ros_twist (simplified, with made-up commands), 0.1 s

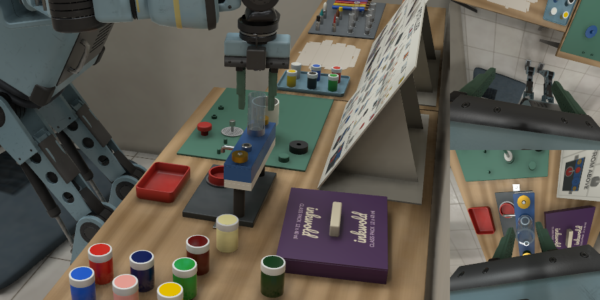R 580 -441 181, 0 1 -100, 99 16 0, 41. L 353 238 357, 0 0 -100, 0 -100 0, 110. Camera 849 -1649 703, -23 86 -45, 96 26 1

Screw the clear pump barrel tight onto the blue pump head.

right_twist: {linear: {x: 0.000, y: 0.000, z: 0.000}, angular: {x: 0.00, y: -0.01, z: 2.05}}
right_gripper: {position: 0.041}
left_twist: {linear: {x: 0.000, y: 0.000, z: 0.000}, angular: {x: 0.00, y: 0.00, z: 0.00}}
left_gripper: {position: 0.110}
